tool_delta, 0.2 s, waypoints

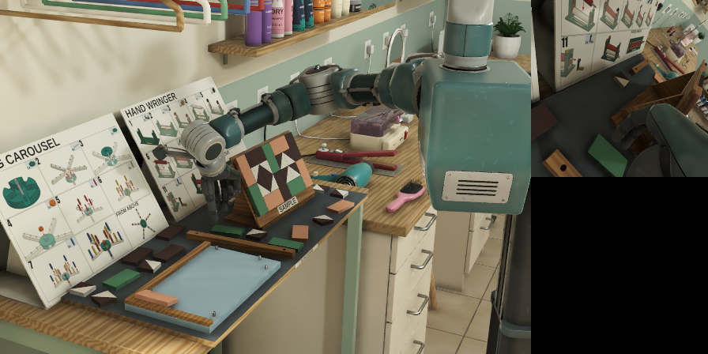R -100 656 1574, 9 100 -1, 18 0 98, 45, tips 15 17 124, 24 77 125, 7 77 125, -10 40 66, -22 39 59. Base. Camera 1609, 0 34 94, 100 -1 0

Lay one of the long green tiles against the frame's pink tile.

R498522509500500510499t500500500i500500500m500500500r500499499l500500500 B500500500
